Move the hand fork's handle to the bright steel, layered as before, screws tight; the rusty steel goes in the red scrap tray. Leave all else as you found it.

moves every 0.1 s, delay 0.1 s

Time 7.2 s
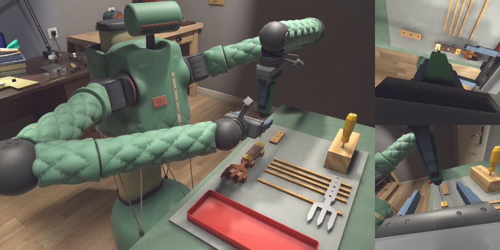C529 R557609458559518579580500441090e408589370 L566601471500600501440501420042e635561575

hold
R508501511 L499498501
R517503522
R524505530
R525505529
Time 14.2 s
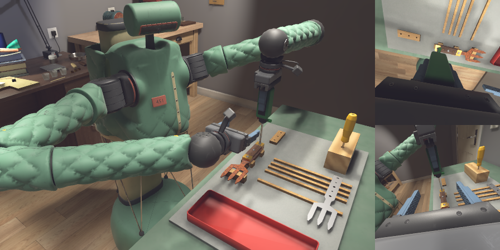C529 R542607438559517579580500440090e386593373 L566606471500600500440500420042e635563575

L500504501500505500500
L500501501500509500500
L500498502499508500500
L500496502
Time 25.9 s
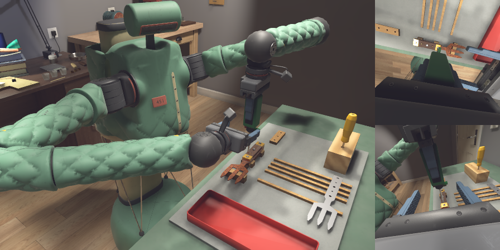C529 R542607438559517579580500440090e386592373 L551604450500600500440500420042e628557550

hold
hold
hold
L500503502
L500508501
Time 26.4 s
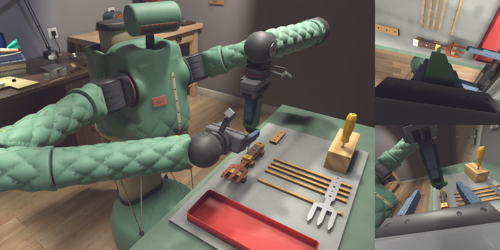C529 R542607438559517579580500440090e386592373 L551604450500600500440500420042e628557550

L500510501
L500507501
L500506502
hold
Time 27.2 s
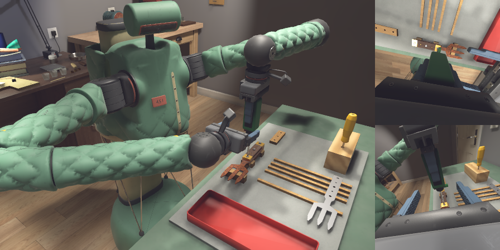C529 R542608438559517579580500440090e386593373 L551606450500600500440500420042e629559549

hold
hold
hold
hold
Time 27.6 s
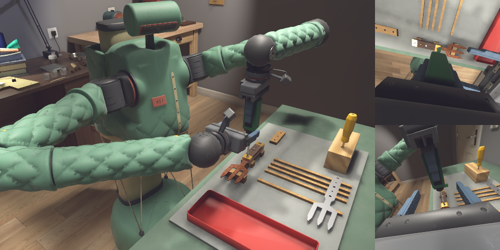C529 R542607438559517579580500440090e386593373 L551606450500600500440500420042e629559549

hold
hold
hold
hold
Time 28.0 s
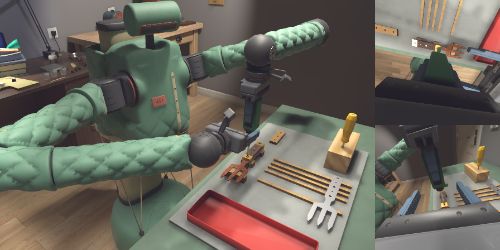C529 R542607438559517579580500440090e386593373 L551606450500600500440500420042e628559549

hold
hold
hold
hold
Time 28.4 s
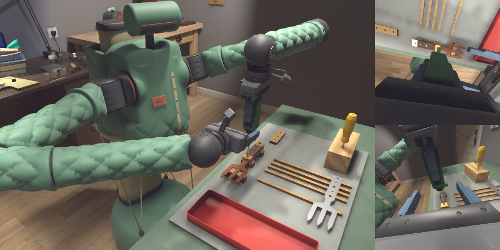C529 R542607438559517579580500440090e386593373 L551606450500600500440500420042e628559549

hold
hold
hold
hold
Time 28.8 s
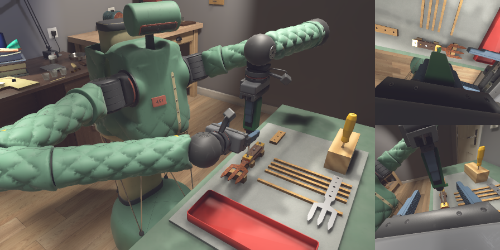C529 R542607438559517579580500440090e386593373 L551606450500600500440500420042e628558549

hold
R508501512 L500502502
R515503523 L500496502
R521506532 L500490502
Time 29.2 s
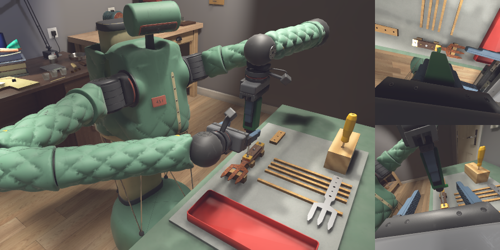C529 R544608441559517579580500440090e387593373 L551606450500600500440500420042e628559550

R519505533 L500484502
R510503529 L499483502
R500501521 L499486502
R493500514
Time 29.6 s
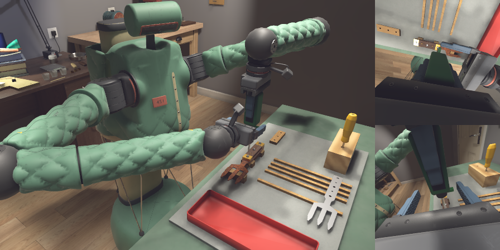C529 R550610452559517579580500440090e398593371 L552601450500600500440500420042e628557550

R492500509e498500500 L499496501
R498500503
R506499498
R509499496
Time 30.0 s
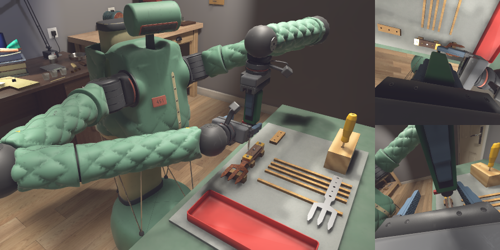C529 R549611454559517579580500440090e398592371 L551600450500600500440500420042e627556550

R507499496
R503499498
hold
hold
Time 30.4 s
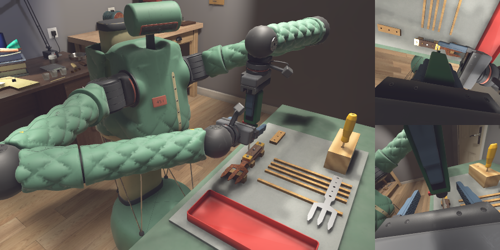C529 R551611453559517579580500440090e399592370 L551600450500600500440500420042e627556550

hold
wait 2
R493498492 L508498511e504503510
R486497482499500501460 L518497520e509506523
R482499478495500504460 L533496525e514512534
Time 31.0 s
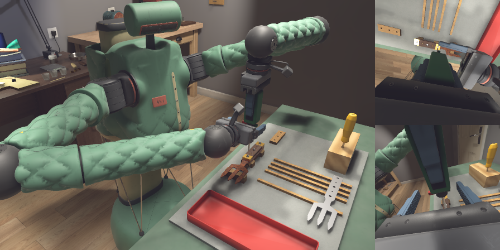C529 R549611450559517579580500440090e395592371 L553600452500600500440500420042e629556555

R484503480491500507460 L545495524e515515538
R488508483488500509460 L554496522e514516540
R491511487486500511473 L554496519e511515536
R491511487484500512500 L554495517
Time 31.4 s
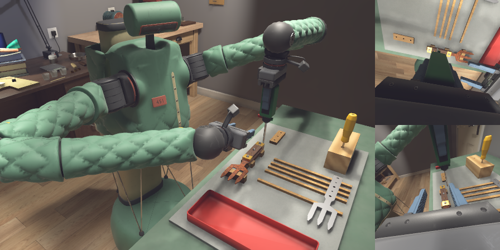C529 R543613442557532576580500440040e389582374 L572599462500600500440500420042e634561572

R491511487483500512500 L554494517
R491513488484500512500e508465507 L553494518
R491513488484500512500e511464508 L554495518
R491512487484499512500e513465508 L553495518
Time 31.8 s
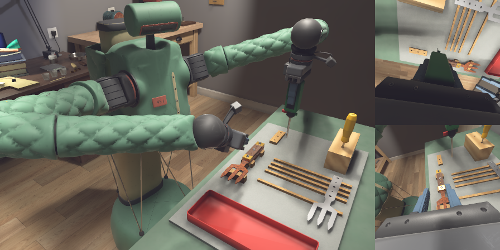C529 R540618436549557565580500440040e390566378 L594598468500600500440500420042e637567586

R490512487484499512500 L553495518
R490512486484500512500 L555494516e503512522
R489512486484500512500 L555495513e502510516
R489511486484500512500e518476507 L555495505e501506506
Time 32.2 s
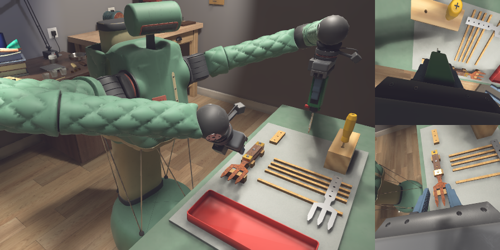C529 R536624430538578550580500440040e393553382 L617597475500600500440500420042e638571597

R489511486484500512500e519486503 L553496497e501505496
R489511485483500512500e520492500 L549496490e502503487
R489510485484500512500e520495498 L540497486e501503482
R489510485484500512500e521497498 L529497486e501501481
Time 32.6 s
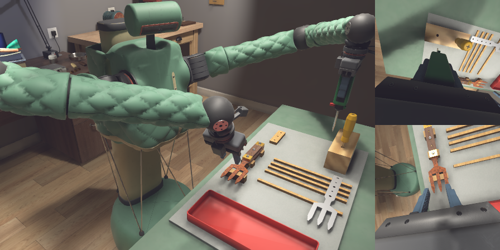C529 R532629424523592531580500440040e399548383 L638596474500600500440500420042e638573596

R489510485484500512500e522498498 L518497490e501501484
R489508486485500511500 L508496494e501502488
R489507487486500510500 L503496497e501501491
R491506490488500509500e521491502 Le501501492
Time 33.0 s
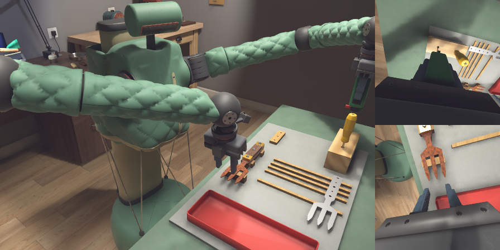C529 R528633418508599511580500440040e405544384 L646596470500600500440500420042e639572593

R493504492491500507500e517500498
Re512504497
hold
hold
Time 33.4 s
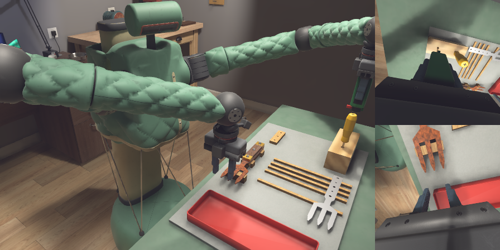C529 R526635415500600500580500440040e408544384 L646596470500600500440500420042e639572593

hold
hold
hold
R498500500 L498498500
L497497499
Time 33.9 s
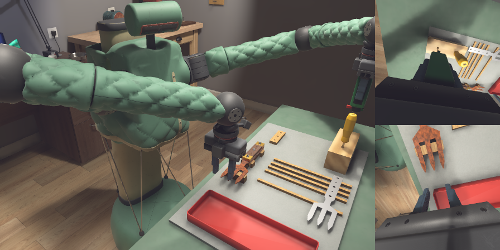C529 R526635415500600500580500440040e408544384 L646596470500600500440500420042e639572593

R498500500
hold
hold
hold
L499503501
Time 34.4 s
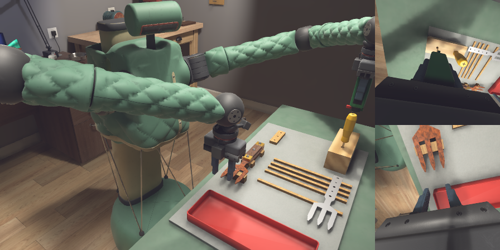C529 R526635415500600500580500440040e408544384 L646596470500600500440500420042e639572592

L499508501
L499511501
L499508501
L499503501
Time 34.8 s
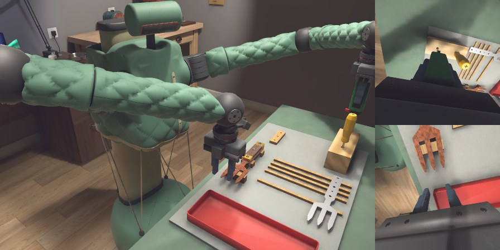C529 R526635415500600500580500440040e408544384 L646600470500600500440500420042e639574593

hold
hold
L499509500
L499521500
L499528500e503513497
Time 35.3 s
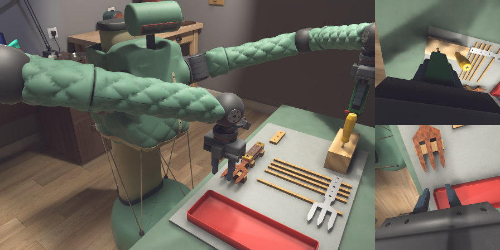C529 R525635415500600500580500440040e408544384 L646604470500600500440500420042e640577594

L499524501e502510498
L499518501e502509497
L498513500500500500528e502508495
L498505500e501503494
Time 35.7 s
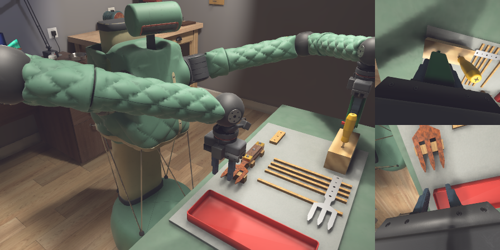C529 R526635415500600500580500440040e408544384 L646614470500600500440500420042e640580595

hold
L499498500
L499499500
hold
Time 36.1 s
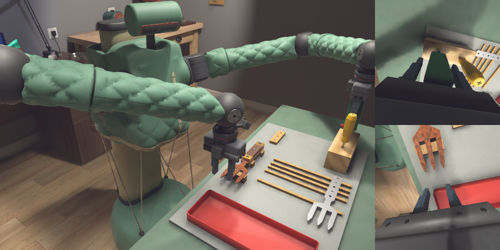C529 R526635415500600500580500440040e408544384 L646615470500600500440500420070e640580595

hold
hold
L489494508
L477491516
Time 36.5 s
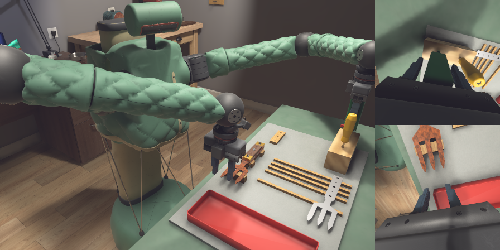C529 R526635415500600500580500440040e408544384 L644615471500600500440500420070e640580596

L465490519499504500500
L458494517500508500500e499499509
L454500509500514500500
L454506501500518500500
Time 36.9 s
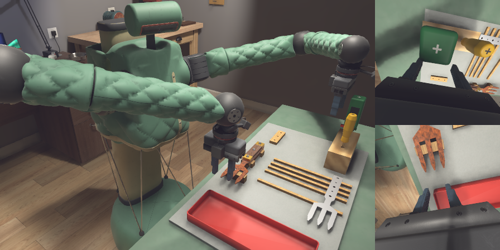C529 R525635415500600500580500440040e408544384 L629613477501600499432500427070e639579601

L454509496500520501500
L452511495501521501469
L453510494501520500500e502501480
L455511493500520500500e501499478
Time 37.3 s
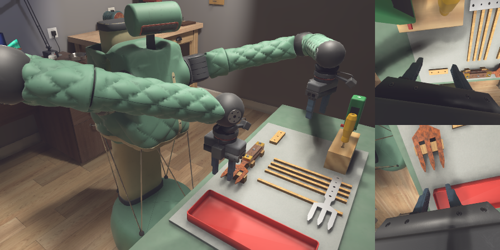C529 R526635415500600500580500440040e408544384 L612617475500600500415500447066e640580598

L460509493500520500500e501501477
L465509492500521500500
L470509492500520500500
L470510491500520501500
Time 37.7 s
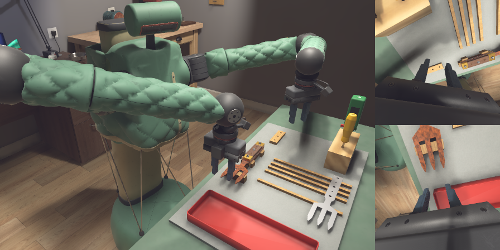C529 R525635415500600500580500440040e408544384 L595622472501600500403501476039e640581588

L469510490500520501500
L468510489500520500500
L468511489500520500500e500504473
L468511489500520500500
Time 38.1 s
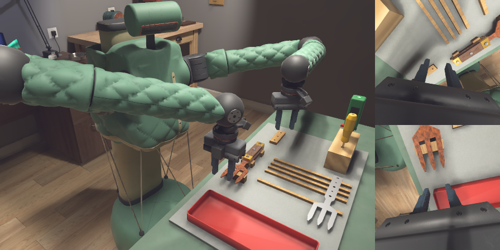C529 R525635415500600500580500440040e408544384 L583627467500600500400500505039e640582578

L469510490499520500500
R499499501 L469510489499520500500
L469511489500520500500
L469511489500520500500e496506469
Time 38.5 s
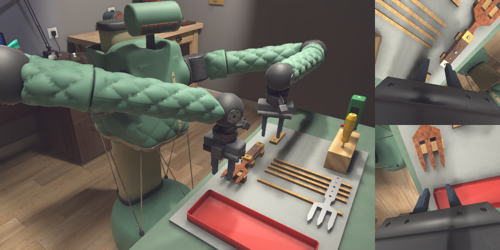C529 R525635415500600500580500440040e408544384 L570632462500600500406500533039e640584567

L470510490500520500500
L473509491500518500500
L479507493500513501500
L486504496500509501500
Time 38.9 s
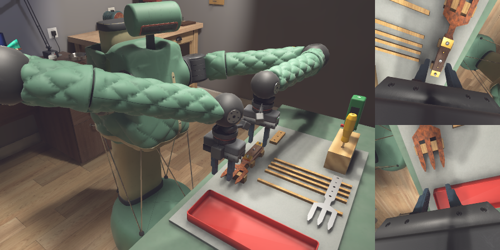C529 R525635415500600500580500440040e408544384 L560636458500600500416500555039e638585558

L493501499500505500500
L496500500499503500500
hold
L499499501500500500500
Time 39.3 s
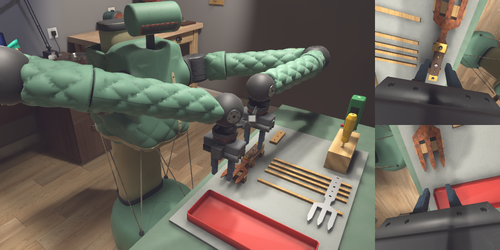C529 R525635415500600500580500440040e408544384 L557637457500600499420500560039e637586554

hold
L500499501
hold
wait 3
L501499502
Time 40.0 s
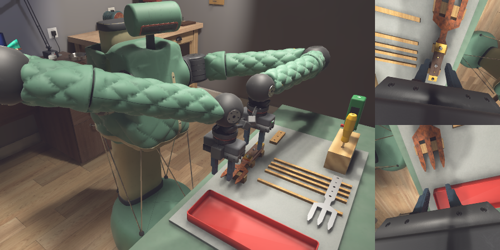C529 R525635415500600500580500440040e408544384 L557637457500600500420500560039e637586553

hold
hold
hold
L500508502
L501517502
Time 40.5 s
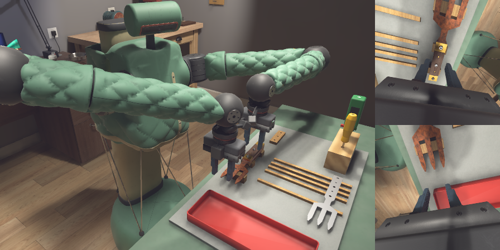C529 R525635415500600500580500440040e408544384 L557637457500600500420500560039e637587554

L502520502
L501514502
L500508502e501505500
hold
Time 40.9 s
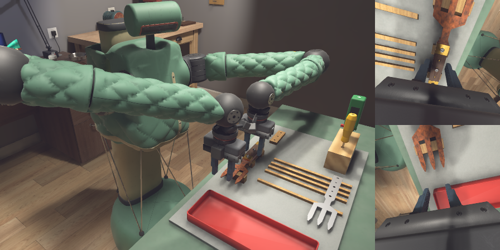C529 R525635415500600501580500440040e408544384 L558644457500600500420500560039e638590554

L500500501
hold
hold
hold
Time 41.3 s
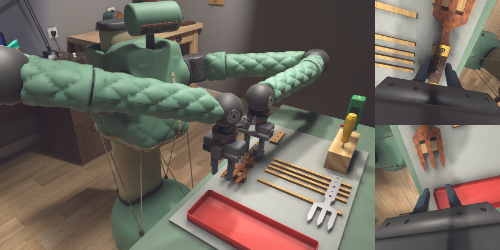C529 R525635415500600500580500440040e408544384 L558645458500600500420500560039e638590554

hold
L499499501
L498500500500499500483
hold
L499500501
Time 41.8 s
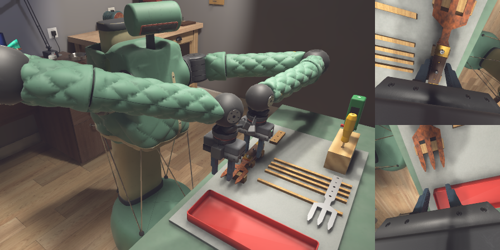C529 R525635415500600500580500440040e408544384 L557646457500600500420500559028e638590554

hold
hold
L500499501500500500492
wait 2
L500494502
L500489502
L500486501
L500488501
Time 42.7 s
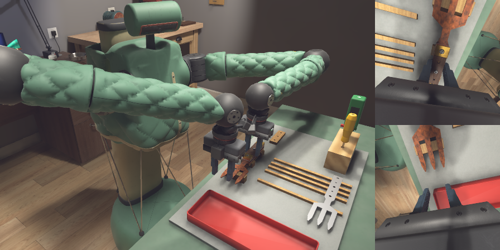C529 R525635415500600501580500440040e408544384 L557643457500600500420500559028e638589554

L500491501
L500494501
hold
hold
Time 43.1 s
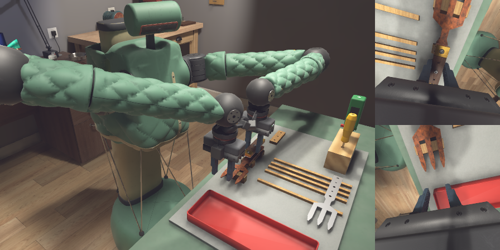C529 R525635415500600500580500440040e408544384 L557641457500600500420500559028e638588554

hold
L508498510
R501499503 L518498519
R508499512 L529498530e510506543
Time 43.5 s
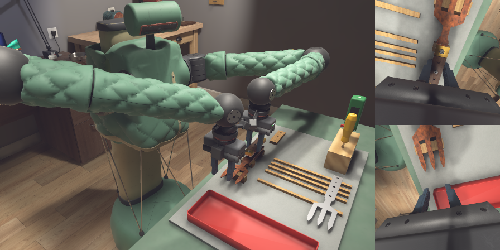C529 R525636415500600501580500440040e408544384 L561640461500600500419500559028e639589559

R516500523 L533499535e509506549
R525502533499500500500 L537498538e508506555
R530504539 L537499538e506509555
R532504543 L538498538500500500500e503508556
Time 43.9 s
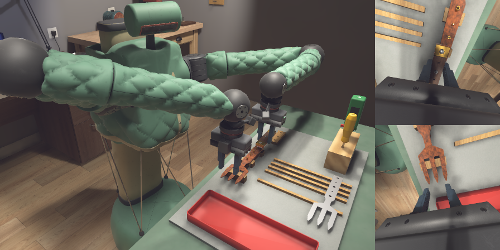C529 R533636425500600500580500440040e417541385 L573640473500600500420500559028e641590576

R533504545 L537498538
R532504544e557494511 L532498534
R531505543e557495513 L529498530
R528503538e550497513 L522498523
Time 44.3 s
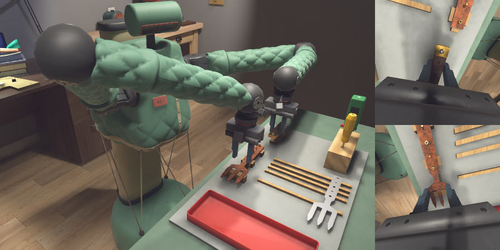C529 R548639445500600499580500440040e444535391 L589641489499600499420500559028e641593604

R523503531e542500511 L515498516
R515506522 L506498507
R509510513
R504512506 L498498499
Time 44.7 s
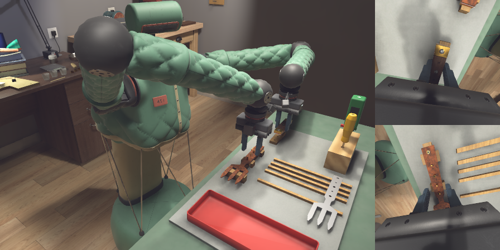C529 R556642455500600499580500440040e457534395 L594640494500600500420500560028e641594610

R501511502
R499507501
R499503501
hold
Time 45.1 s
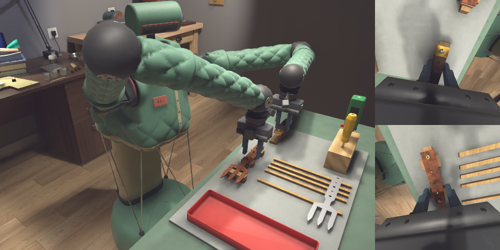C529 R556646456500600500580500440040e460536395 L594640494500600500420500559028e641594610

R499499500
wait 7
L498498499
R498498499
hold
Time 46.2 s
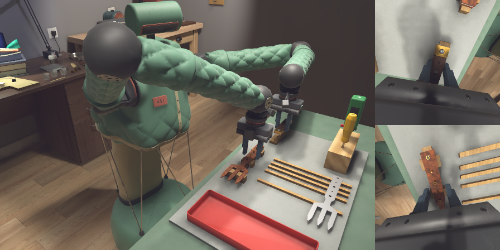C529 R556646456500600500580500440040e459536395 L594640493500600500420500559028e641594609

L498498500
R499499501
hold
R499500500
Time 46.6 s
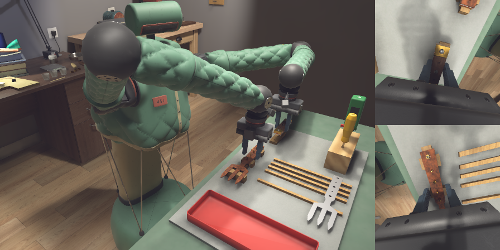C529 R556646456500600500580500440040e459536395 L593640493500600500420500559028e641594609

R499500500500500500479
hold
hold
hold
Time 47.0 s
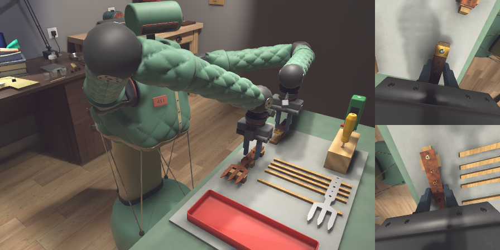C529 R556646456500600500580500440028e460536395 L593640493500600500420500559028e641594609

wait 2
R499493500
R499487500
R498483499e497496502
R497484497500499500500
